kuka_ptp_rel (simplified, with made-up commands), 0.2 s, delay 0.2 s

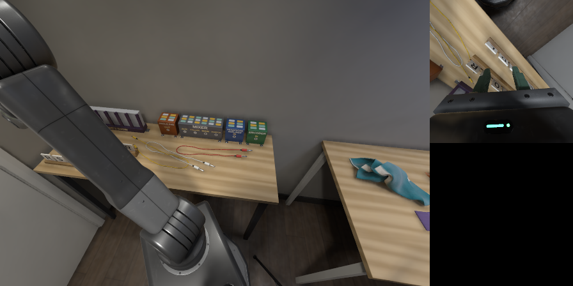R joints -34 37 83 -4 61 19, 521 218 189, 2 -6 -100, -29 95 -7, 46. Torso joints 462. Camera -98 -32 721, 60 -29 -75, -43 -90 0

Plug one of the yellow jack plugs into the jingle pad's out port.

PTP_REL {A1 4.02, A2 4.03, A3 -3.77, A4 -1.01, A5 -0.83, A6 -7.02}
GRIP(26.0)
